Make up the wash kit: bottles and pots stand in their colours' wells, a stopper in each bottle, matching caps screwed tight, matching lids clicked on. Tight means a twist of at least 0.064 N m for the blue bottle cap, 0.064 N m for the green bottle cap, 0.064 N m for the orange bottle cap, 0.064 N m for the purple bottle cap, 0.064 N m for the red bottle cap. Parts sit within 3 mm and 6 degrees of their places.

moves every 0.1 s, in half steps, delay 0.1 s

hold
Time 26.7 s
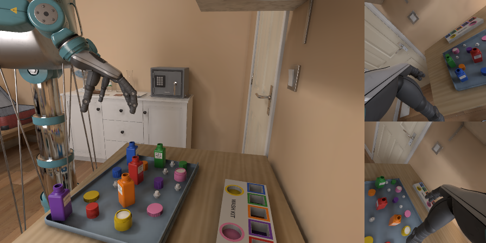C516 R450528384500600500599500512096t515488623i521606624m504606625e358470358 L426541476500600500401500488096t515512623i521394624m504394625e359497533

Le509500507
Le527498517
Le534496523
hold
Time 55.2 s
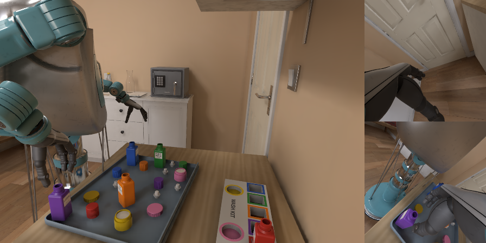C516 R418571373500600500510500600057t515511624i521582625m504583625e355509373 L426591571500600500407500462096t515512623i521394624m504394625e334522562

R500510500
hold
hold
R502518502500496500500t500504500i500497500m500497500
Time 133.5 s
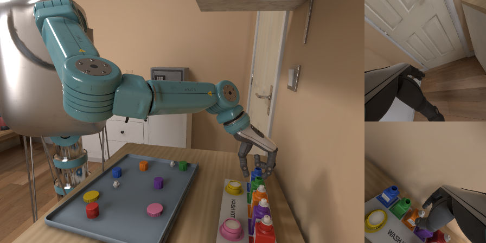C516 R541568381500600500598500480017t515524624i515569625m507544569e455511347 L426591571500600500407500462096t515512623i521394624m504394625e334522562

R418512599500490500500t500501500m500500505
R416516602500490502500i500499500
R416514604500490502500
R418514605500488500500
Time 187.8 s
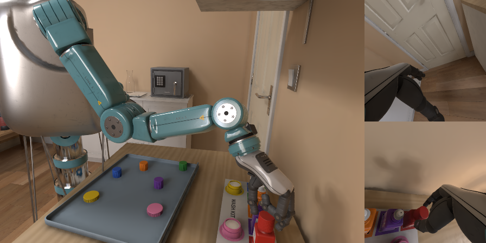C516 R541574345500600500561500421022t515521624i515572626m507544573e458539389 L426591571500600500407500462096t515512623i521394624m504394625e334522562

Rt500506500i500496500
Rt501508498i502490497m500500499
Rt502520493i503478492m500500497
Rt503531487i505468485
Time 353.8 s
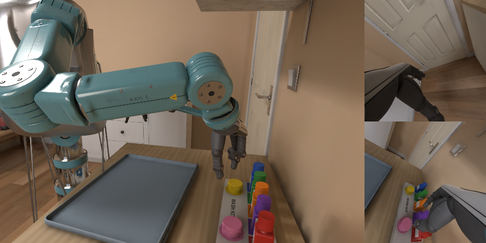C516 R518550358502600500569499572024t515520624i515573625m507543574e433514339 L426591571500600500407500462096t515512623i521394624m504394625e334522562

R449474513
R469488507
hold
hold
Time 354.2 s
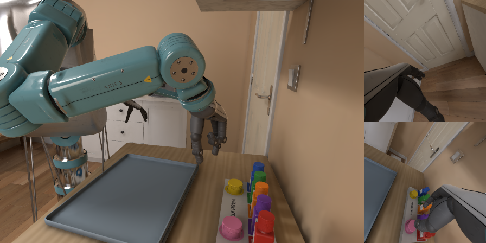C516 R511547360501600500569499572024t515520624i515573625m507543574e427516338 L426591571500600500407500462096t515512623i521394624m504394625e334522562

hold
R500500500
hold
hold
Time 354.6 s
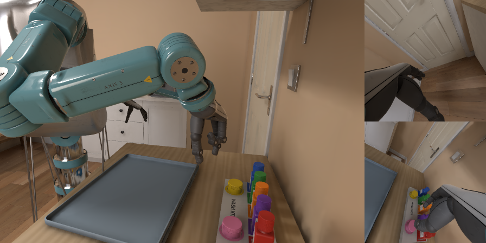C516 R511547360501600500569499572024t515520624i515573625m507543574e427516338 L426591571500600500407500462096t515512623i521394624m504394625e334522562

hold
hold
hold
hold
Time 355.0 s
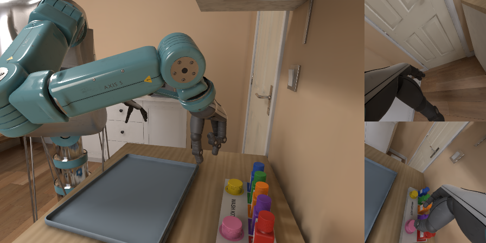C516 R511547360501600500569499572024t515520624i515573625m507543574e427516338 L426591571500600500407500462096t515512623i521394624m504394625e334522562

done
